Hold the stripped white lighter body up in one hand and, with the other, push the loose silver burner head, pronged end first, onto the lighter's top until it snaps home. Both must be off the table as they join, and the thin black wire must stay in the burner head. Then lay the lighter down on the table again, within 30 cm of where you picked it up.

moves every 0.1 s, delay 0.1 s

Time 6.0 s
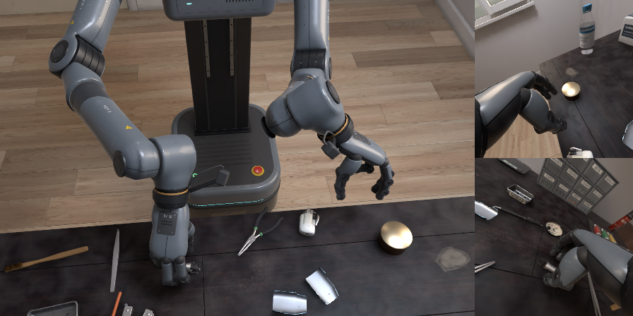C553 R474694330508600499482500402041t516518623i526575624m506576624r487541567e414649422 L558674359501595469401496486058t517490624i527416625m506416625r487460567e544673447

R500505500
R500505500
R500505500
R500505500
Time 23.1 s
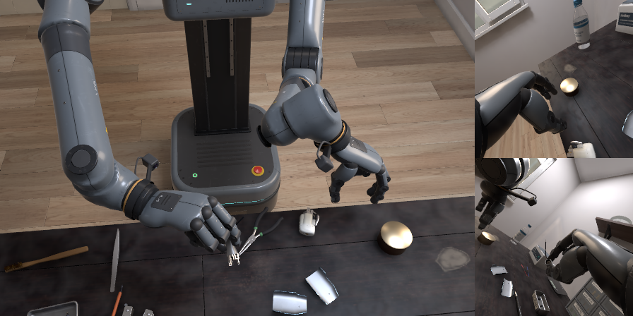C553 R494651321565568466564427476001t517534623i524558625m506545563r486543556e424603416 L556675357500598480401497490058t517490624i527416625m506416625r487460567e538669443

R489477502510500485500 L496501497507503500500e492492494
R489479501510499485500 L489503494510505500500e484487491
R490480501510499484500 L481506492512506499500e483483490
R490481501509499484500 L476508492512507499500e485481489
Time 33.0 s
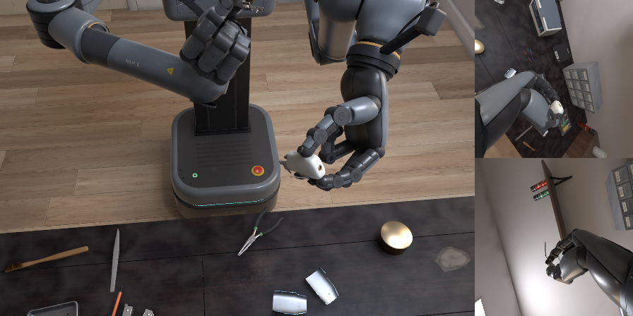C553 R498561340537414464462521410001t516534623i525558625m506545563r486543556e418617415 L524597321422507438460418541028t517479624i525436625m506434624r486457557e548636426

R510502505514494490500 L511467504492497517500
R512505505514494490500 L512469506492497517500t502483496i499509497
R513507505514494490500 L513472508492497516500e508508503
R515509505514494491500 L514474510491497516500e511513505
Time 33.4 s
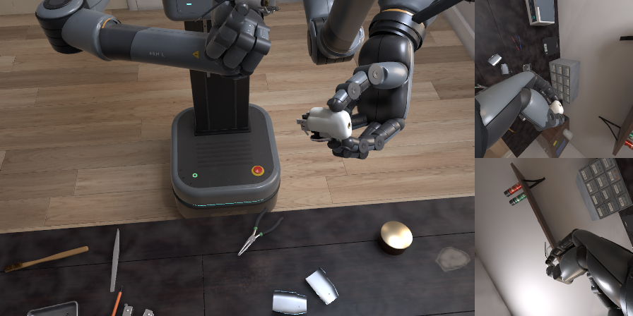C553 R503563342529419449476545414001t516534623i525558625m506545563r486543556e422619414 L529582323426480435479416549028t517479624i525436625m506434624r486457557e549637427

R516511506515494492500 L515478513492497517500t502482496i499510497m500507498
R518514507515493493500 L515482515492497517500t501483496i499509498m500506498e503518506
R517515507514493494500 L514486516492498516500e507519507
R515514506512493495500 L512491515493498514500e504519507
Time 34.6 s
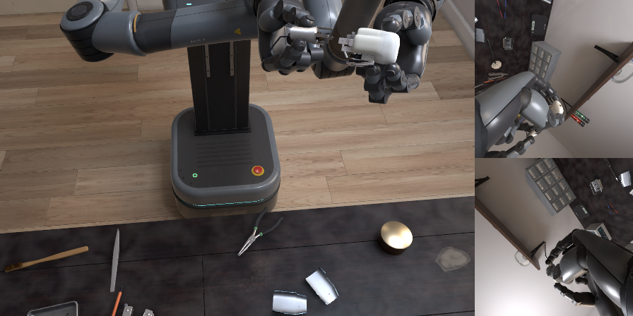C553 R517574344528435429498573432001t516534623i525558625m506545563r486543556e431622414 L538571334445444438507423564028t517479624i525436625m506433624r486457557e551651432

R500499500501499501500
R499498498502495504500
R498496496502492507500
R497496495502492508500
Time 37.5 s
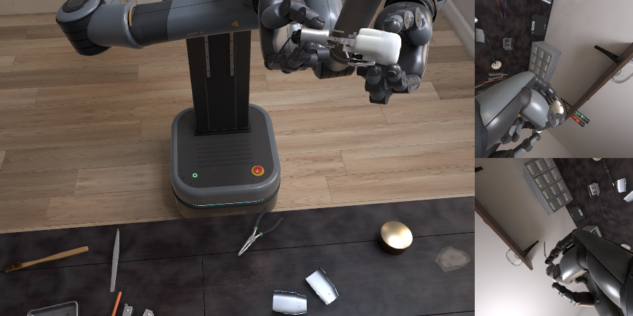C553 R520572342534440427496576435001t517534623i525558625m506545563r486543556e432619414 L539571334445444438507423564028t518479624i525436625m506434624r486457557e552651432

R502500500500502499500t503515495i499485494 Lt502476494i499513496m500510497
R500500500500500500500t503517494i499483493 L500500500t501477494
R499500500500498501500
hold
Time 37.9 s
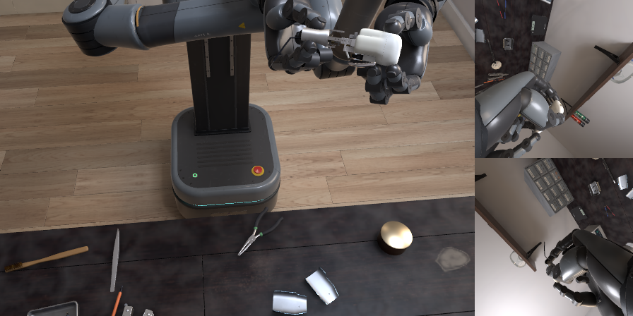C553 R520572342532439427496576435000t517535623i524558625m506545563r486543556e432619414 L539571334445444438507423564027t518478624i525436625m506434624r486457557e552651432

L499499501
hold
hold
hold
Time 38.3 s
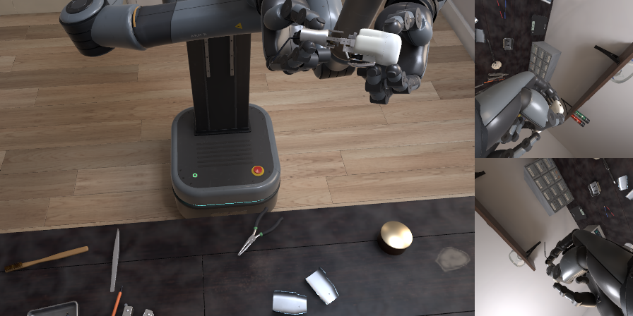C553 R520572342533440427496576435000t516535623i524558625m506545563r486543556e432619414 L539571334445444438507423564027t518478624i525436625m506434624r486457557e552651432

R499499500501497503500
R497498499502493507500
R498498499501494506500t503513496i499486495 Lt502478494
Rt502508498i499492497 Lt501480495i499512496m500508496
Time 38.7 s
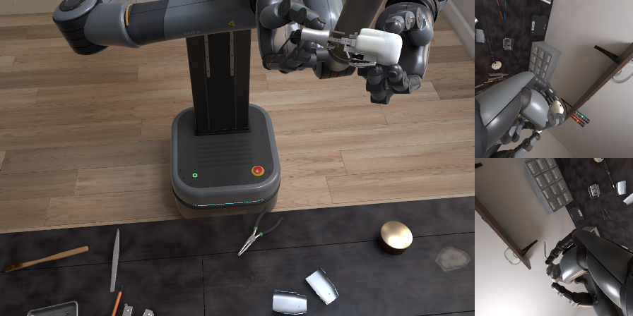C553 R519572342542443429496577436000t516535623i524558625m506545563r486543556e428618414 L538571334445444438507423564027t517478624i525436625m506434624r486457557e552651432

R501500501500501500500t503507498i499493497 Lt501484496i499510497m500507497
R503501501500503498500
R503501501499505496500i499493498 L500500500
R503500501499505496500 Li499509497
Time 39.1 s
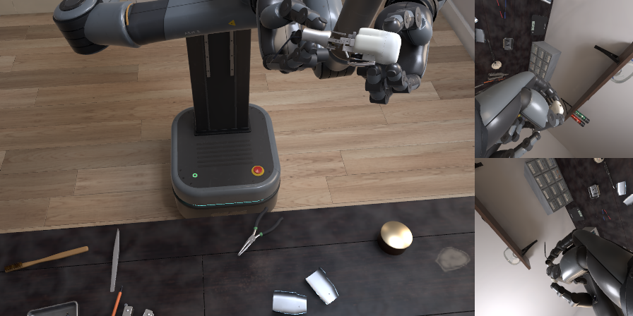C553 R520572342538442428495576436001t516534623i525559625m506545563r486543556e430618414 L539571334445444438507423564028t517479624i525436625m506434624r486457557e552651432

R503501501499505497500
R503500501499505497500
R502500500499504497500
R502500500
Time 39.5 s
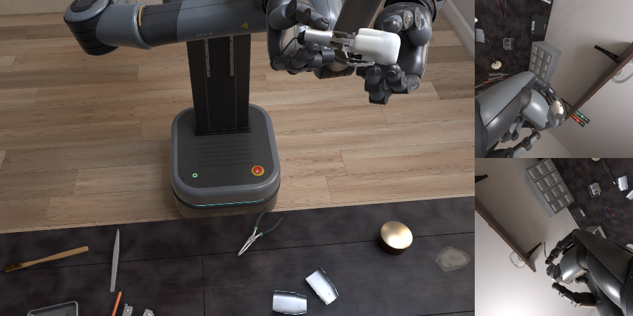C553 R521573342530439426494576435001t516534623i525559625m506545563r486543556e435618414 L539571334445444438507423564028t517479623i525436625m506434624r486457557e551651432

R500500500500501499500
hold
hold
hold
R501500500500499499500
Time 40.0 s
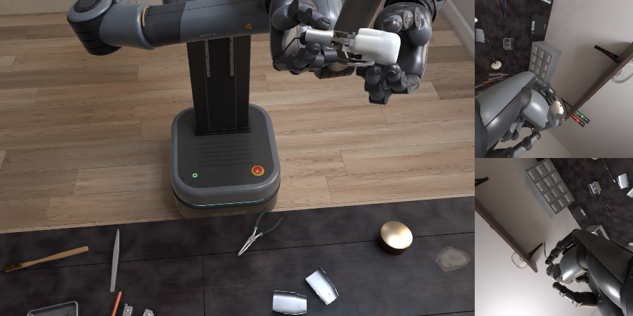C553 R521573342529439426494576435001t516534623i525559625m506545563r486543556e435618414 L538571334445444438507423564028t517479623i525436625m506434624r486457557e551651432

R501500500500499498500
hold
R501500500
R502500500
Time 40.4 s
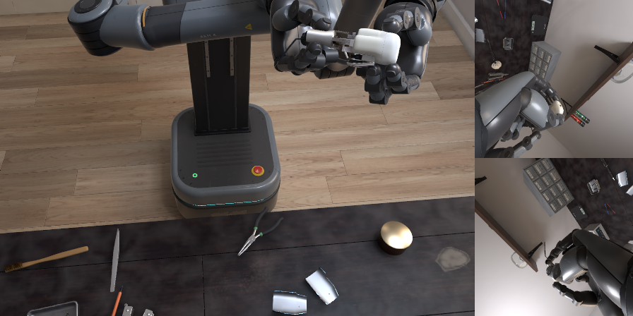C553 R521573342528439426496576435001t516534623i525559625m506545563r486543556e436619414 L538571334445444438507423564028t517479623i525436625m506434624r486457557e551651432

R502499500
hold
R501500500
hold
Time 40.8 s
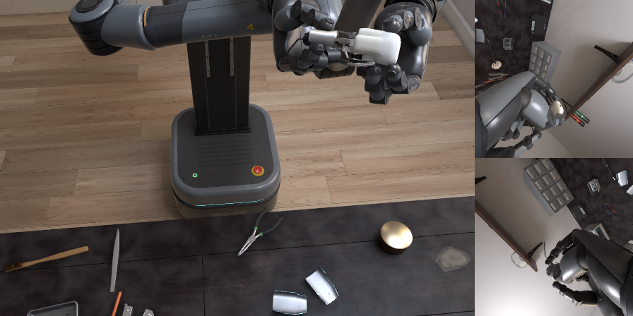C553 R522573342528439426496576435001t516534623i525559625m506545563r486543556e436619414 L538571334445444438507423564028t517479623i525436625m506434624r486457557e551651432

R501500500
R501499499
hold
hold
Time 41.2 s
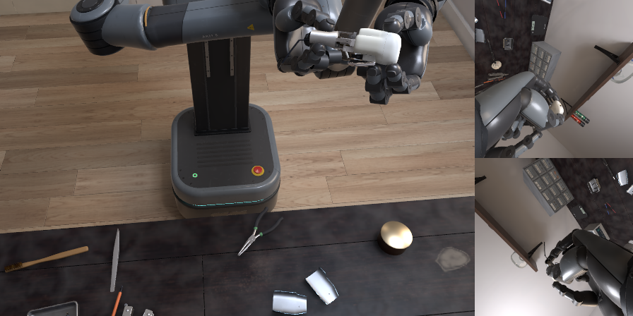C553 R522572341528439426496576435001t517534623i525559625m506545563r486543556e437618414 L539571334445444438507423564028t517479623i525436625m506434624r486457557e552651432

R500500501
R499500501
hold
R499500501
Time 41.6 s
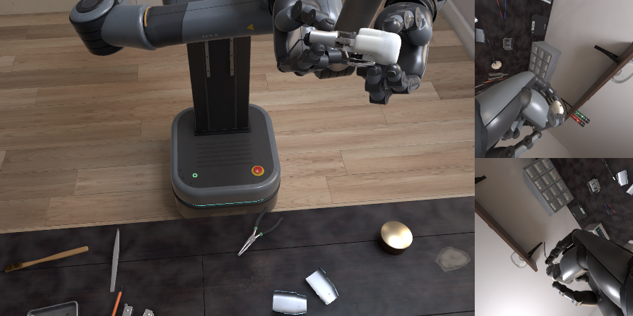C553 R522573342528439426496576435001t517534623i525559625m506545563r486543556e436619414 L538571334445444438507423564028t517479623i525436625m506434624r486457557e552651432

R499500501
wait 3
Rt501503499i499496498
Rt501500500i500499500
Rt500499500i500501500
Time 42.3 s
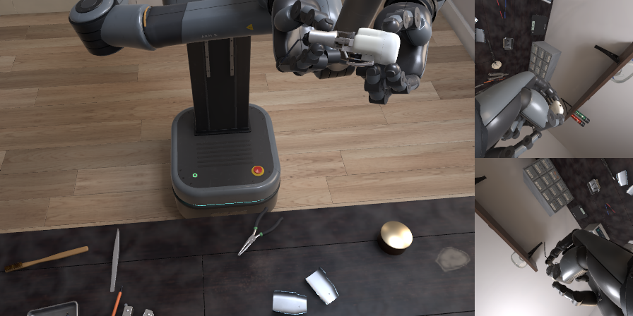C553 R522573342528439426496576435002t516534623i525559625m506545563r486543556e436619414 L538571334445444438507423564028t517479623i525436625m506434624r486457557e551651432

Rt500498500i500502500
R499501502t500498500i500502500
R498504505t500497500i500503500
R497507509t500491500i501508499m500499504r500498504
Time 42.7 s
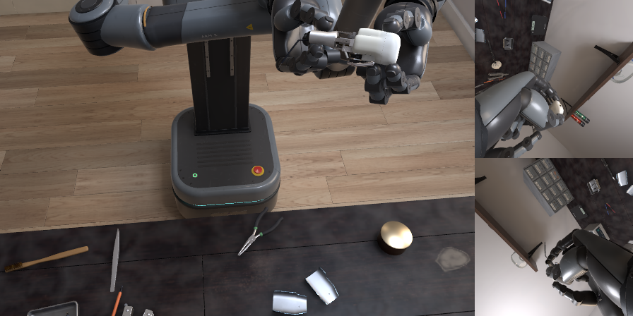C553 R522573342528439426496576435005t516532623i525562625m506545563r486543556e435619414 L539571334445444438507423564028t517479623i525436625m506434624r486457557e552651432

R495508511t500487500i501512499m500498507r500497506
R495509512t500490501i501510500m500499508r500498507
R496509511m500500506r500499506
R498506507m500501505r500500505
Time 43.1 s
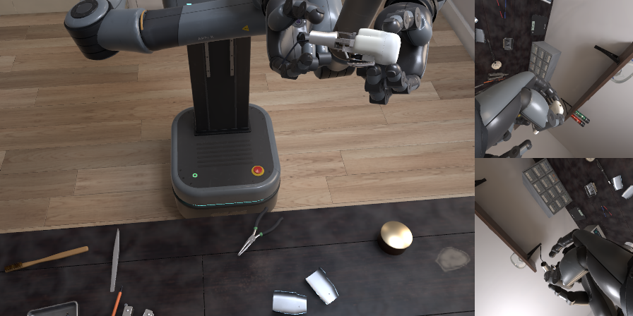C553 R520577347528439426496576435021t516520624i526573625m506543571r487540563e432622414 L538571334445444438507423564028t517479623i525436625m506434624r486457557e552651432

hold
Rm500500502
hold
R498500502
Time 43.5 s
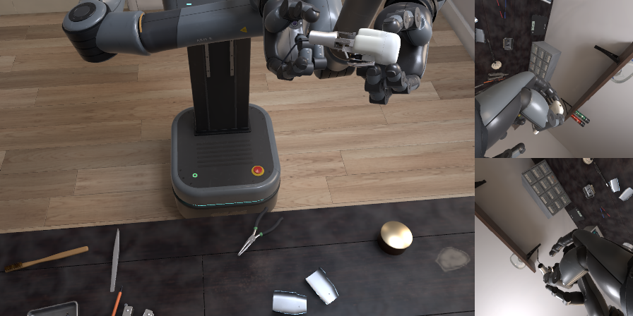C553 R519578348528439426496576435023t516519624i526574625m506544574r487540566e432623414 L539571334445444438507423564028t517479623i525436625m506434624r486457557e552651432

R489503507 L501500498501499496500
R477506512 L501500495501499491500
R466510518501500499500 L500501492501498486500
R458514521 L500504490502498483500
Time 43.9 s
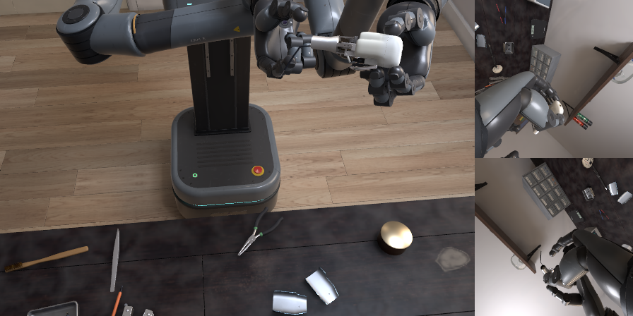C553 R513580352528439426496576435023t516519624i526574625m506544575r487541566e423626415 L539572333441450437499422563028t517479623i525436625m506434624r486457557e554648431

R455517521 L502507491503498482500t501482496
R456517520 L502509492503499482500t502479495i499510497m500508497
R456518520 L501512493503499482500t502477495i499511497m500509497
R456519520 L500514494503500482500t502480495m500508497
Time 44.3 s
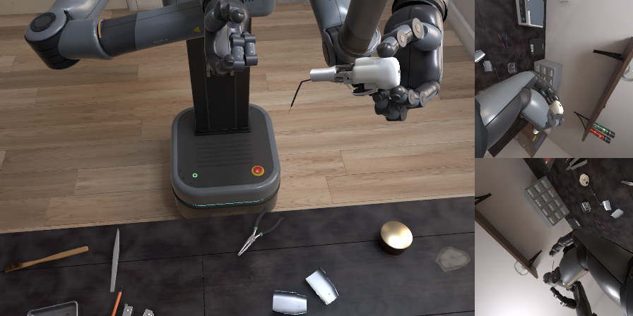C553 R493588361528439426496577436023t516519624i526574625m506544575r487541566e403633422 L539576328431470434476424560027t517479623i525436625m506434624r486457557e559643430

R456520519 L500516496503500482500t502482496i499510497m500507498
R455521518 L500518497503501482500t502480495i499511497m500508497
R455521518e455509541 L500520497503502482500t502478494i499512496m500509496
R458521517 L499521498503502483500t502480495i499511497m500508497
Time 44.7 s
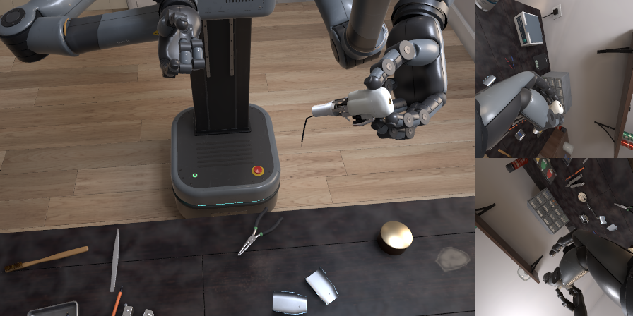C553 R474597370528439426496576436023t516519624i526574625m506544575r487541566e382638437 L539585326425493434456430557027t517479624i525436625m506434624r486457557e563641431

R467516513 L499520499503501485500t502478494i499512496m500509496
R479511510e483508527 L499518500503501487500t502480495i499511496m500508497
R487508508500500500500e504549520 L500518500503502488500t502478494i499512496m500509497
R491506505e524577516 L500517500503502490500t502483496i499509497m500506498
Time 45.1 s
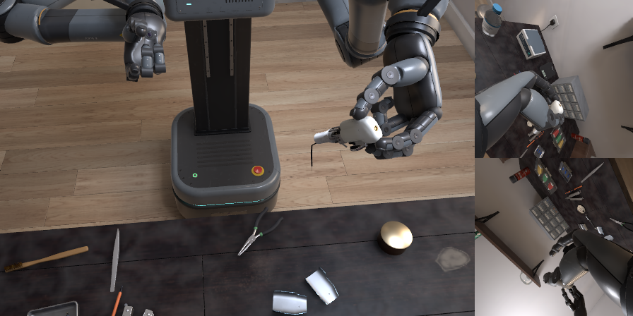C553 R461603375529439426496576435023t516519624i526574625m506544575r487541566e374646450 L538594326424513436443440555027t517479623i525436625m506434624r486457557e565641432

R491504502e540581516 L500515501503502491500
R493502502499500499500e558581518 L499514501502502491500
R492502502499501499500e562567520 L499516502503503489500m500507498
Re538534513 L499522502504503486500
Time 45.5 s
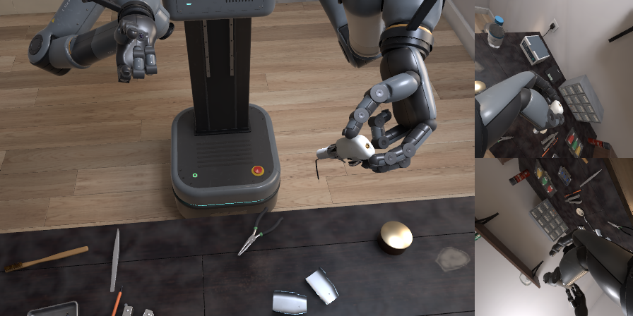C553 R457605376529439426497577436023t516519624i526574625m506544575r487541566e396679458 L538602326425527439436447555028t517479623i525436625m506433624r486457557e567641432

R499500501 L499527503504504484500
L498531504505505483500
L498531504505505483500
R500500500 L498531505505505484500e508503504
